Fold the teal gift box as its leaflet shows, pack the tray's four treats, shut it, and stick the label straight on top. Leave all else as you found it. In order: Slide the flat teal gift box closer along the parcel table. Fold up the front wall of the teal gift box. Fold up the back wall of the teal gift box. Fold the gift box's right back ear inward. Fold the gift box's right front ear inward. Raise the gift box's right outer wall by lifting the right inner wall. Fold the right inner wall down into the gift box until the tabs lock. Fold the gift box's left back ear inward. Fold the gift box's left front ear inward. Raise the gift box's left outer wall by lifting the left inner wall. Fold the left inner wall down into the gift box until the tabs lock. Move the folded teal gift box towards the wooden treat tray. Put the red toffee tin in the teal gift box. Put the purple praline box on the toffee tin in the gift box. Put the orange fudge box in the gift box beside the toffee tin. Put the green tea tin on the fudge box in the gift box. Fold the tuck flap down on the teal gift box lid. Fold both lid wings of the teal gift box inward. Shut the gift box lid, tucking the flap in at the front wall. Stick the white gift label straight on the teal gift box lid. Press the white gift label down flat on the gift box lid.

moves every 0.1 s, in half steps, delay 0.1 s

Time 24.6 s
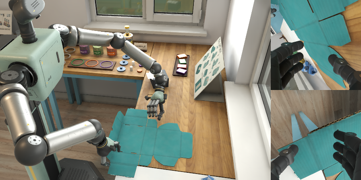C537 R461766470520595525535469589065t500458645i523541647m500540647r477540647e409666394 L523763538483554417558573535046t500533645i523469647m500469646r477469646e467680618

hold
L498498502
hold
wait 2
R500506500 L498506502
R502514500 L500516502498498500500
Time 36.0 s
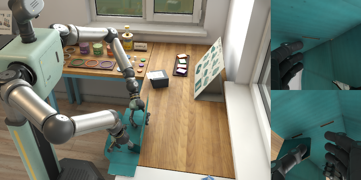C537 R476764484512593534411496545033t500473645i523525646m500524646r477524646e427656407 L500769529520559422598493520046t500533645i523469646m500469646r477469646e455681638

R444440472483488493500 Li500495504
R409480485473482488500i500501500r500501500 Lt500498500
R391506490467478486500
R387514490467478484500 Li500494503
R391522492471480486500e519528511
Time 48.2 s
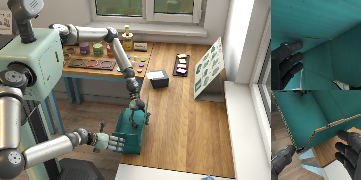C537 R465758483561568541577463449073t500453645i523547647m500543646r477544647e389677389 L500769529520559422598493520046t500533645i523468646m500469646r477469646e455681638

Rt500503500
hold
Rt500502500 Li500494503
R502498504490492499500t500501500i500499500
R503496512474482496500
R505496520468478496500
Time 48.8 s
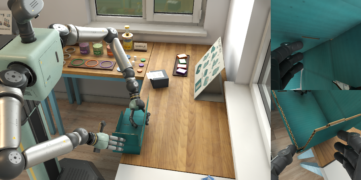C537 R465758483560569541578461451070t500454645i523547647m500542647r477542647e390677389 L500769529520559422598493520046t500533645i523469646m500469646r477469646e455681638

R508498521470480500500
R508500521474482506500i500499500
R508504521475482514500 Lt500498499
R509508519477484518500r500501500e591476539
R509508515477486520500e590476543
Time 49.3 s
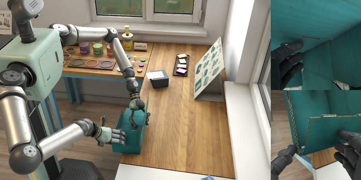C537 R467758488550581531587454480070t500454645i523548646m500542647r477542647e410674397 L500769529520559422598493520046t500533645i523469646m500469646r477469646e455681638

R507508512477488518500e580482546
R505506510479490512500
R503506510481490507500
R503506510483488509500m500499500r500499500
R503508510485488513500r500499500
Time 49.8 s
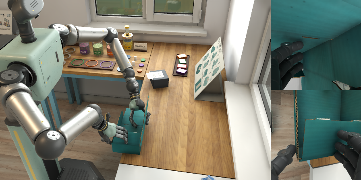C537 R468759491539590520592461497071t500454645i523547647m500543646r477544646e425671407 L500769529520559422598493520046t500533645i523469646m500469646r477469646e455681638

R505510510485490517500
R502504506490486525500t500501500 Lt500497500
R502494500497478538500
R500488494501472546500
R502486494504470550500e530474532
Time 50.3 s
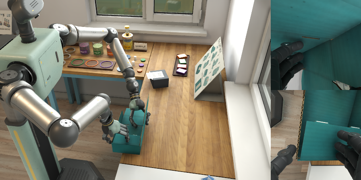C537 R468759492521597514597477512071t500454645i523547647m500542646r477545646e433667414 L500769529520559422598493520046t500533645i523469646m500469646r477469646e455681638

R507496489490452531500e544470551
R516512479470424500500t500500499r500499501e549468563
R520524476472416476500t500503500i500496500m500499500r500499501e524480532 Lt500498500
R523530480495424464500i500495500r500501501e482500475
R519530485515432463500t500505500i500495500m500495500r500497501
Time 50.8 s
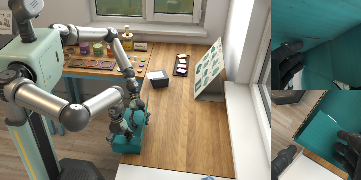C537 R472758488505600502579495561070t500455645i523546647m500542646r477540646e441659423 L500769529520559422598493520046t500533645i523469647m500469646r477469646e455681638

R517530487519434462500t500505500i500495500m500495500r500496501
R516524495521434462500t500508500i500493500m500495500r500495500
R516514505521434462500t500505500i500490500m500500501r500500501 Lt500498500
R511510507508450477500t500505500i500500501m500501500r500501500
R504512504488476501500t500505500i500502500r500502500
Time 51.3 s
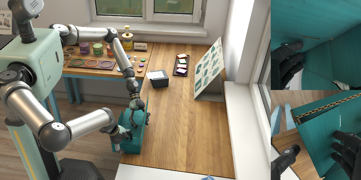C537 R477763488530590530522463590058t500462645i523539647m500538646r477537646e424665405 L500769529520559422598493520046t500533645i523469647m500469646r477469646e455681638

R502512504477494516500t500505500i500502500e560478554
R502510504471500518500t500505500
R500510500469502516500t500505500i500499500
R500508498469502516500t500505500i500499500
R500508498471500514500t500505500
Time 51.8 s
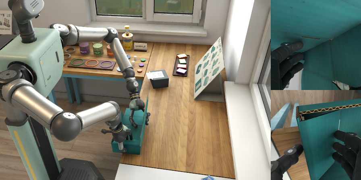C537 R478766488519597515515482597053t500468645i523541647m500539646r477539647e436661417 L500769529520559422598493520046t500533645i523469647m500469646r477469646e455681638

R500508498473500512500t500505500
R500506498477500510500t500505500
R500504498479500508500t500505500
R500508496483502507500t500505500
R502516498488502505500t500505500
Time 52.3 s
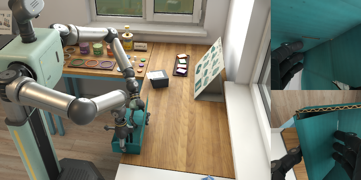C537 R478768487509599492516507599047t500475645i523541647m500539646r477539647e447659434 L500769529520559422598493520046t500533645i523469647m500469646r477469646e455681638

R502516496496502502500t500505500
R500508494502500500500t500506498i500497500m500497500r500497500
R499502492504500498500t500506498i500496500m500496500r500496500 Li500493502
R499500492504500498500t500507498i500494500m500494500r500494500
R500500494506500500500t500506498i500494500m500494500r500494500
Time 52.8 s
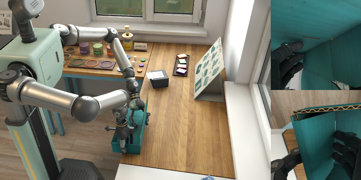C537 R478770486507599488517510598041t500479645i523540647m500539646r477538647e448661436 L500769529520559422598493520046t500533645i523469647m500469646r477469646e455681638

R500500496506500500500t500506498i500494499m500494499r500494499
R500498498506500500500t500507498i500494499m500494499r500494499 Lt500499500
R500498498508498499500t500508498m500494499r500494499
R500498496512498497500t500509498i500496500m500495500 Li500494503
R500496496518498495500t500510497i500496500m500495500r500495500
